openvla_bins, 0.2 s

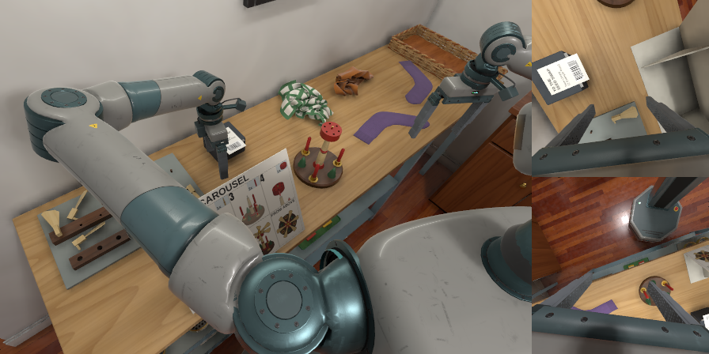R 479 -130 844, -9 59 80, -98 9 -17, 128. L -153 -50 934, -3 65 76, 43 69 -58, 118. Base. Camera 885, 9 -59 -80

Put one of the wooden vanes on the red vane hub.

128 128 128 128 128 128 255 98 153 134 128 117 112 236 128 128 128
